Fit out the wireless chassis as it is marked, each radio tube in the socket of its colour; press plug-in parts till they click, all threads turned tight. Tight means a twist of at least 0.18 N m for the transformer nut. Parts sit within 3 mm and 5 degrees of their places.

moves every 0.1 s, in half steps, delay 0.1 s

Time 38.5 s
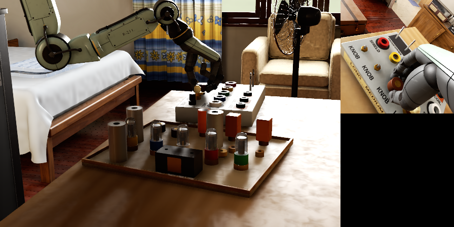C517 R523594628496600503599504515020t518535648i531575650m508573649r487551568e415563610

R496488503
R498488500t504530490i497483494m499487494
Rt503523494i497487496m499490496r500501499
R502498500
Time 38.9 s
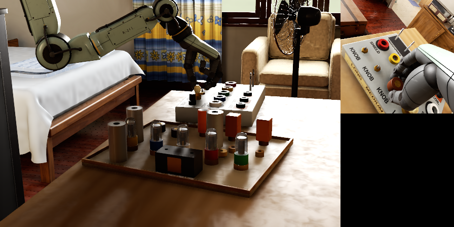C517 R523592628496600503599504516020t518535648i532575650m508572648r487551568e415562610

hold
Rt504524493
hold
R502504498501500496500
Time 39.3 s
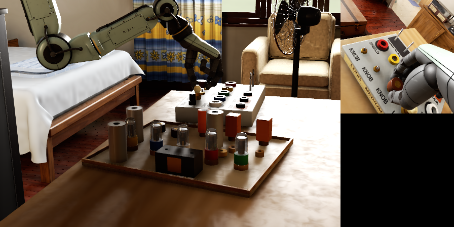C517 R523592628495600503599504516021t518534649i531575650m507572648r487552567e416562610

R504508497502500491500
R502510498503500493500
R500508498
R500508500500500498500t502524493
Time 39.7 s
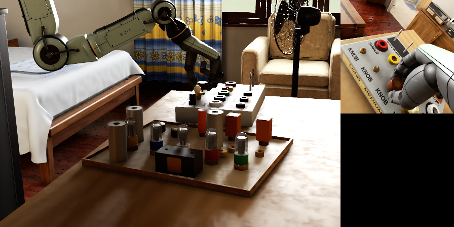C517 R524593628499600504599500516021t518534649i531575650m507572648r487552567e413563610

R500508500
hold
hold
hold
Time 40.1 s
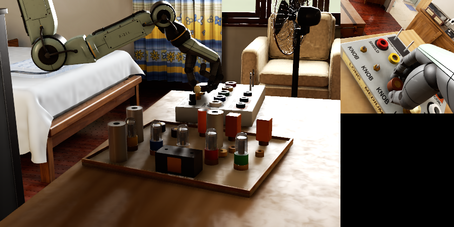C517 R524595628500600504599499516020t518534649i531575650m507572649r487552567e412563610

R500506500t501512497i499493498m500495498
R500510500t500499500i500499500m500499500
Ri500501500m500501500
R500500500
R500490500498500500500t500501500i500501500m500501500
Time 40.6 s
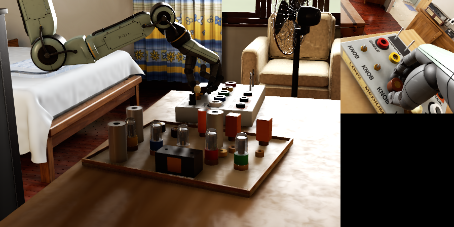C517 R524596628500600504599499516024t518532649i531576650m507573649r487552567e412563610

R500478502496500501500t500499500i500501500m500501500
R498468502494500499500t500496500i500505500m500506500r500500501
R496466503t501495499i500507499m500510500r500498505
R496478501498500500500t502497500i500505500m501507501r500496508
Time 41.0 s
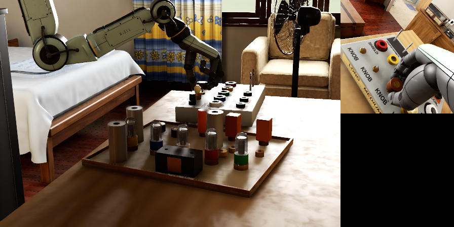C517 R523592628501600501599499516028t517530649i531578650m507576649r487552567e413563610

R496492503t501500500r500497508
R498498502t501502500r500499507
hold
Rr500500503
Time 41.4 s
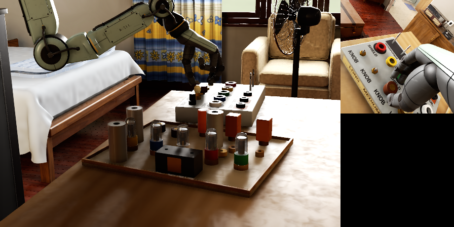C517 R523589628500600500599500516036t519528649i531584650m508583650r487548577e414563610

Rt500502500i500498500m500498500
Rt500505500i500494500m500495500
Rm500495500
Rt500504500i500494500m500495500
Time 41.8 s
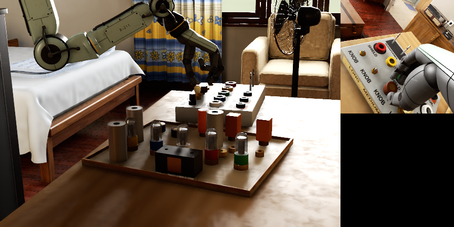C517 R523589628500600500599500516028t519532648i531580650m508579650r487548579e414563610

Rt500504500i500494500m500495500
Ri500494500m500495500
Rt500504500i500494500m500495500
Rt500504500i500494500m500495500
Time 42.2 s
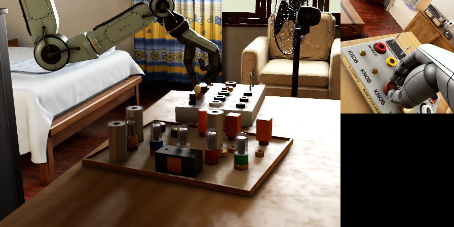C517 R523589628500600500599500516017t519536649i531572650m508573650r487548579e414563610

Rt500504500m500495500
Rt500504500m500497500
Rt500504500
Rt500502499i499499499m500499499
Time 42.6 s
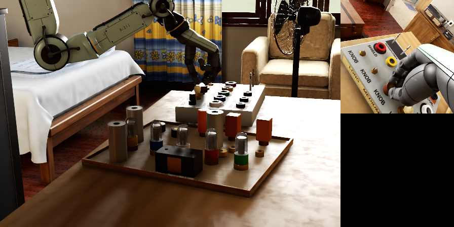C517 R523589628500600500599500516007t520542649i531567650m508568650r487548579e414563610

Rt501509497i499496498m500495498r500500498
R500504500t500501500i500501500m500500501r500500501
R500506500t500505499i500498499m500498499r500500499
R500506500t501512496i499494498m499495497r500500497
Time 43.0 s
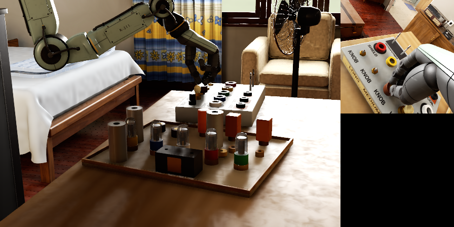C517 R523589628500600500599500516000t520546647i530566649m508566650r487548579e414563610

R500508500t499498501i500502500m500502500r500500501
R500512500i501504501m500504502r500500502
R498518498i501505502
R498520498i501504502m500501501
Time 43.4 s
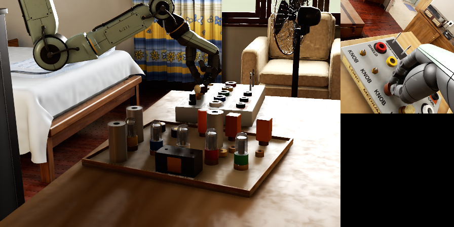C517 R523590629501600500599499516000t520550647i530565649m508566649r487548580e413563610

R498520498498500502500t500501500i500501500m500498499r500500498
Rt501507498i499498499m500496498r500500496
Ri499497499
Ri499497499r500500496
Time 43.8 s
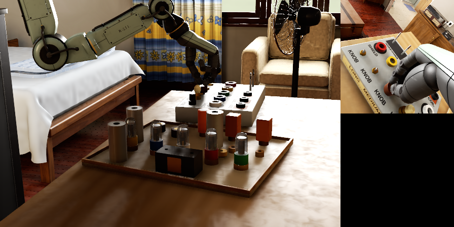C517 R523590628501600500599499516000t520552646i530565648m508564648r487549577e413563610

R498524498t501503499r500500497
R498528500t501502500i500499500m500499500r500500497
Rt501501500i500500501r500501497
Rr500501497
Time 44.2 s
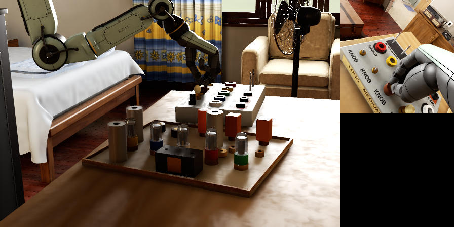C517 R523590628502600500599498516000t519552646i530564648m508564648r487549573e413563610

Rt501500500r500501497
Rt501498501i501502501m500501501r500501497
Rt500497501m500502501r500501499
R496532499t500496502i501503501r500500502
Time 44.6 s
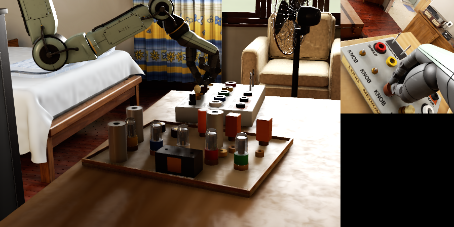C517 R523590628502600500599498516000t519552646i530563648m508564648r487550569e413563610

R496538499m500502501r500499504
Rt500495502m500502501r500499504
Ri501503501r500499503
Rr500500503
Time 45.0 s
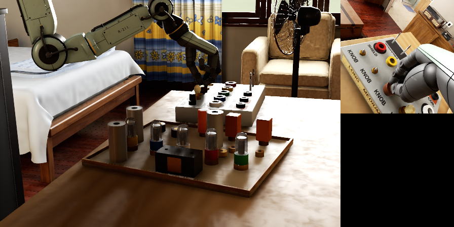C517 R523590628502600500599498516000t519552646i530564649m508566649r487549573e413563610

hold
R498534500t500494502r500500502
R498522500
R498506498
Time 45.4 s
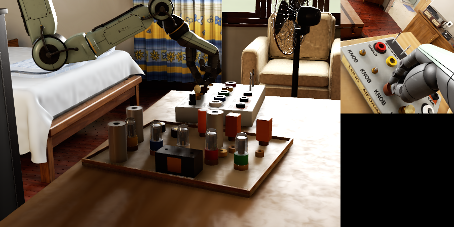C517 R523590628502600500599498516000t520552646i530564648m508566649r487549576e413563610

R495490497
R494474491i500503501
R490466469500508500500t500494501i500505501m500505501r500500501
R486472450500518500500t500486501i500513501m500513501r500499503
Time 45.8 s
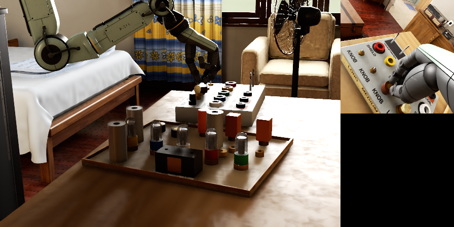C517 R522586627500600500599500515002t519546648i531567650m508567649r487549576e414563610

R484484438500526500500t500482500i500517500m500517500r500499503
R485492434500532500500t500486500m500514500
R483496434498534500500i500507500m500507500r500500501
R483498434498534500500t500497500
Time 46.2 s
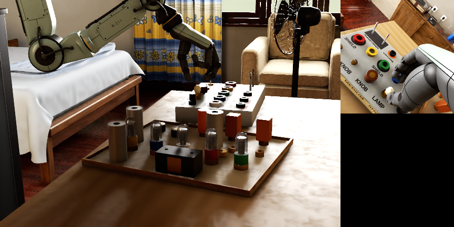C517 R519583613501600500600499493037t519529649i531584650m508585650r487548579e411563609

R483502434498534500500
R481504432498534502500
R481506434500534502500
R483506434500534500500
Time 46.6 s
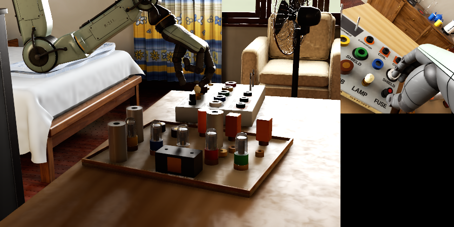C517 R514583598500600500595500468040t519527649i531585650m508585650r487548580e407564608

R483506434498534500500
R483508434498534500500
R483510434498534500500
R483510434498532500500
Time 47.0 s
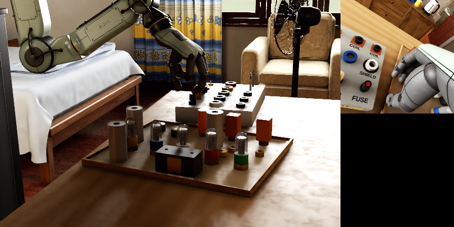C517 R510585583500600501583500444040t519527649i531585650m508585650r487548580e406564607

R483512434498532500500
R483514434498534500500
R483516436498534500500
R484520438498530500500
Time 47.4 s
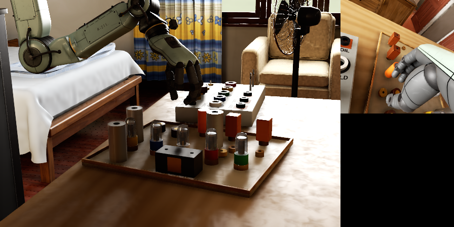C517 R506587568500600500566500425040t519527649i531585650m508585650r487548580e406564606

R486526448498522500500
R488530462498512500500
R494530479
R498526492
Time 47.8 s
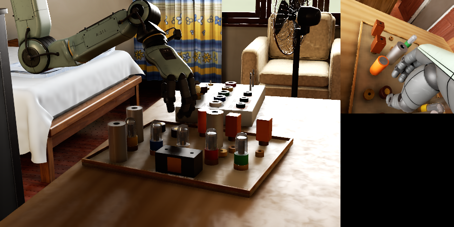C517 R503593558500600500555500416040t519527649i531585650m508586650r487548580e406564605

R500516498500500500500
hold
hold
hold
R500510500
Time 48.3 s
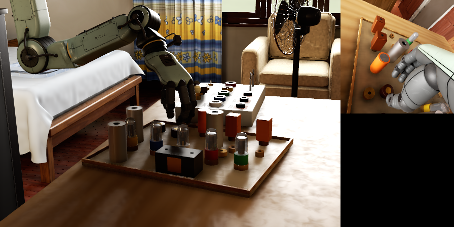C517 R503596557500600500555500416040t519527649i531585650m508586650r487548580e405564606

R498524502
R500532502
R500534500t500503500i500497500m500498500
R500530500t500506500i500494500m500495500
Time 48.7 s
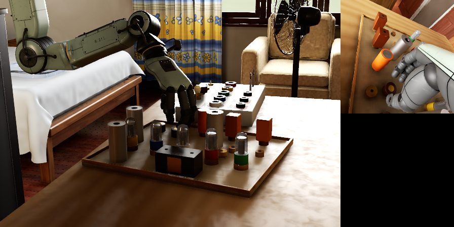C517 R503601558500600500555500416040t519527649i531585650m508586650r487548580e403564606

R500522500i500494500m500495500
R500512500t500505500i500494500m500495500
Rt500504500i500494500m500495500
Rt500499500i500499500m500495500
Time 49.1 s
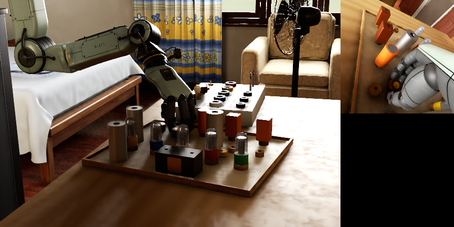C517 R503606558500600500555500416028t519533649i531579650m508580650r487548580e402564606

Rt500502499i500498499m500499499
Rt501510497i499495498m500498498r500500499
Rt502518496i499492498m500495498r500500496
R500496500t502519495i499491497m500493497
